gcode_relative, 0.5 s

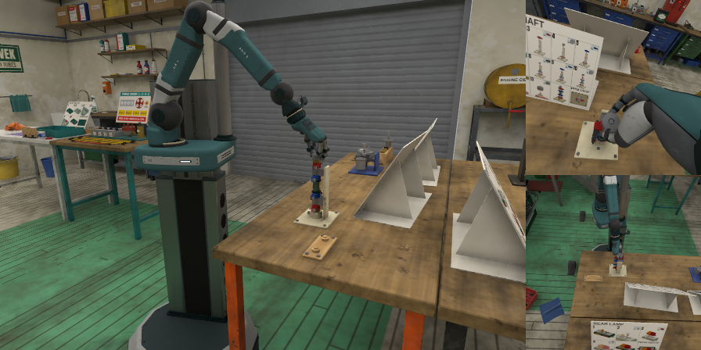R 37 529 229, -42 6 -91, 58 79 -21, 14, tips 12 27 123, 19 67 125, 7 45 63. Base. Camera 1189 609 471, -94 -22 -26, -22 98 -2

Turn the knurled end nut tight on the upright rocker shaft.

G91 G1 X-0.2 Y0.1 Z-0.4 A0.5 B0.2 C-1.0 S0.4
M100 (thumb) 1.5 -0.9 0.8
M100 (index) -0.2 2.6 1.9
